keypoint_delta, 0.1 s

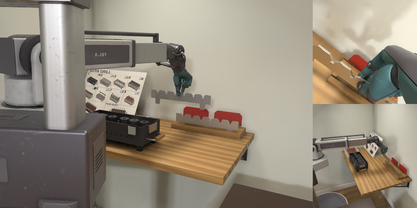R 120 235 1421, 0 100 -1, 46 0 89, 0, tips 15 40 122, 23 54 121, 6 54 123, -8 28 65, -17 31 57. Base. Camera 427, 1 20 98, 100 -3 0

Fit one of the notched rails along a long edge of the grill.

R501500500499499501499499501t501515494i500495499m499492497r500500498l501500501 B497502500
